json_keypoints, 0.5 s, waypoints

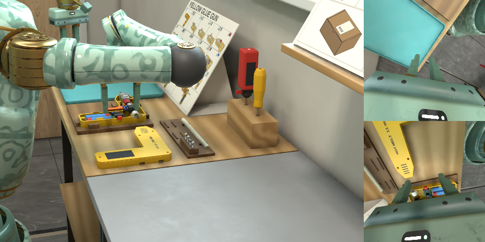R 397 -119 83, 0 0 -100, -95 32 0, 70. L 443 259 158, 0 1 -100, -100 1 0, 25. Base. Camera -347 -1388 616, 56 75 -36, 81 -59 2
{"right": {"points": [396.6, -119.0, 203.3, 439.6, -133.4, 83.3, 353.8, -104.7, 83.2]}, "left": {"points": [442.4, 258.7, 277.8, 420.1, 259.7, 157.8, 465.5, 259.1, 157.9]}, "base": [0.0, 0.0, 0.000]}

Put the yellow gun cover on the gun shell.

{"right": {"points": [412.6, -225.8, 190.5, 455.3, -240.1, 70.4, 369.6, -211.4, 70.5]}, "left": {"points": [442.3, 258.5, 277.9, 420.0, 259.6, 157.8, 465.4, 259.1, 158.0]}, "base": [0.0, 0.1, 0.001]}
